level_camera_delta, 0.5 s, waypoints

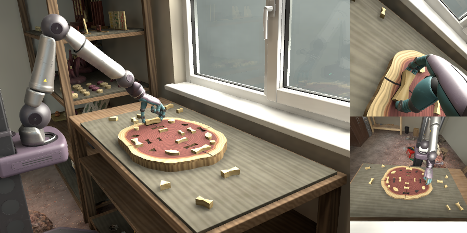R -138 511 1528, 0 100 -1, 91 1 42, 67, tips 15 3 124, 24 85 125, 6 85 125, -10 43 56, -22 42 51. Base. Camera 582, -2 31 95, 100 6 0

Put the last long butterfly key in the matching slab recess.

R500516500501499500486t501524499i499488499m500490498r500499500l500500500 B500500500
